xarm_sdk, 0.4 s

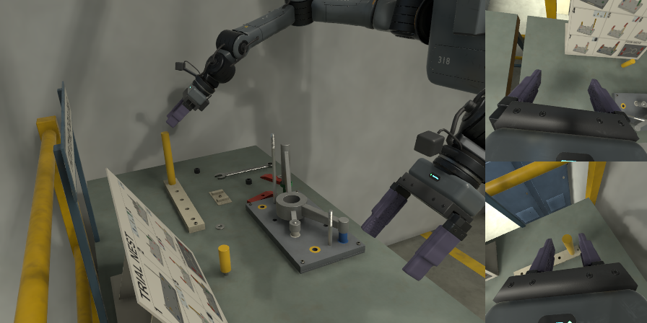R 695 -483 232, 73 -19 -66, -26 -97 0, 48. L 570 317 242, 66 -9 -74, -13 -99 0, 92. Camera 919 677 587, -32 -86 -40, -92 38 -6
right.set_servo_cartesian([695.0, -483.1, 231.7, -179.8, -48.7, -15.0])
right.set_gripper_position(431)
left.set_servo_cartesian([570.2, 317.1, 242.1, 180.0, -41.9, -7.5])
left.set_gripper_position(829)

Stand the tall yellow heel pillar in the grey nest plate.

right.set_servo_cartesian([706.8, -485.8, 212.0, -179.8, -48.7, -15.0])
left.set_servo_cartesian([570.1, 316.7, 242.0, 180.0, -41.9, -7.5])
